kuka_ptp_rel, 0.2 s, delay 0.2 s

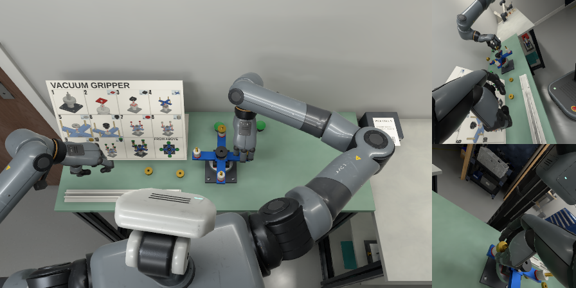R joints 40 76 -46 117 114 -100 -109, 392 -262 150, 1 -1 -100, -93 36 -1, 22, tips 17 24 124, 25 64 124, 6 63 125, -13 40 66. L joints 15 76 -15 133 102 -69 -37, 417 184 207, -1 0 -100, -9 100 0, 13, tips 17 -26 108, 26 -67 109, 6 -44 75, -13 -41 66. Torso joints 748. Camera -40 -46 1141, 43 -12 -89, -26 -97 0

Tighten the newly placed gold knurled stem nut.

R: PTP_REL {A1 -4.37, A2 5.15, A3 2.68, A4 2.09, A5 2.87, A6 10.41, A7 8.94}
R: GRIP(17.0)
R: SET_thumb({thumb_x 0.4, thumb_y 7.4, thumb_z -2.0})
R: SET_index({index_x -0.2, index_y -1.5, index_z -0.9})
R: SET_middle({middle_x 0.0, middle_y -2.8, middle_z -1.8})
L: PTP_REL {A1 -0.10, A2 0.04, A3 0.09, A4 -0.02, A5 0.07, A6 0.01, A7 -0.09}
